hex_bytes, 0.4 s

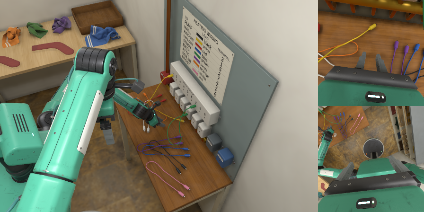R -142 577 456, 0 100 0, 16 0 -99, 110. L 11 1257 993, 58 79 20, 32 0 -95, 31. Base. Camera 2110, 0 74 67, 100 1 0

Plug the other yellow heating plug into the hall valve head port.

800800800800800800000ADD7AAA45800800800B90800800800
